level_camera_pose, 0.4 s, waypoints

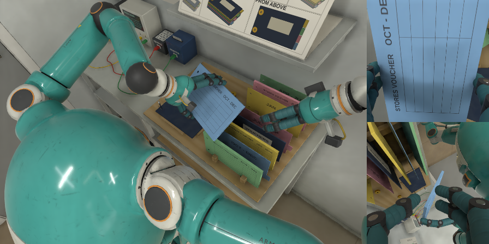R 134 480 323, -65 71 28, -71 -44 -55, 20, tips 0 -19 145, 12 18 147, -12 18 146. L -22 539 462, 57 76 31, -68 64 -35, 126, tips 0 71 146, 12 -73 146, -12 -72 147. Base. Camera 786, -13 81 58, 99 16 0
R534620331435571528429456445020t500500500i500500500m500500500 L494635365557576531432564465126t500500500i500500500m500500500 B500500500

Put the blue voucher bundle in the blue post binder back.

R537633324458584533428492431021 L475650391520597516424525441110t500481504i500513504m500513504
